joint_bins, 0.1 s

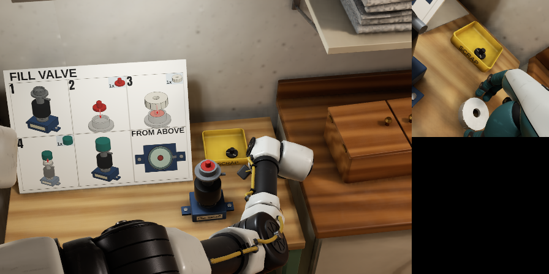R joints 22 41 49 56 -46 -29, 469 -584 22, 0 0 -100, 100 -9 0, 55, tips 15 13 124, 24 83 126, 6 83 126, -10 40 66, -22 39 59. Torso joints 459. Base. Camera -410 -112 1187, 66 -24 -71, -34 -94 0

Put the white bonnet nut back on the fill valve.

128 128 128 128 128 128 156 128 128 128 128 128 128 128 128 128 128 128 128 128 128 128 128 128 128 128
